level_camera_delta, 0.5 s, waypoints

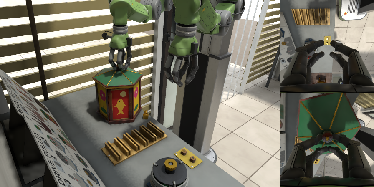R -78 370 875, -1 100 0, 48 0 88, 21, tips 18 -18 146, 18 19 146, -18 6 142, -18 -4 141. L 137 318 652, 0 100 0, 82 0 57, 15, tips 18 15 146, 18 -16 146, -18 -15 147, -18 15 146. Base. Camera 610, 1 50 87, 100 -1 0

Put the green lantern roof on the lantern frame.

R500512500500500500485t501523489i502466483m500481489r500517490 L500500500500500500499t500499500i500500500m500500500r500500500 B500500500
